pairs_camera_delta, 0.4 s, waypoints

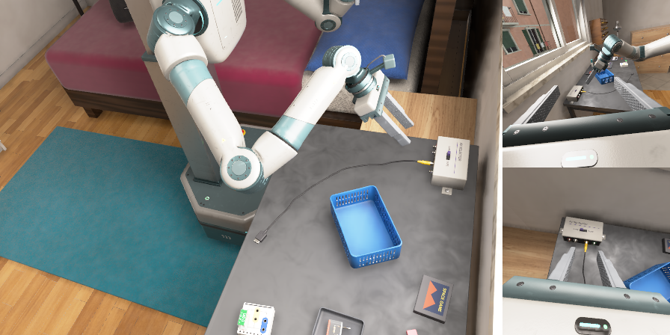R 392 -90 1063, 71 60 37, -35 76 -55, 51. L 364 -480 1160, 2 87 -48, -98 12 18, 128. Camera 944, -18 -63 -75

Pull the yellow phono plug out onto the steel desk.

R: position x=+12 y=+13 z=+10 grip=-16 | L: position x=+0 y=+0 z=+0 rotation rx=+0.0 ry=+0.0 rz=+0.0
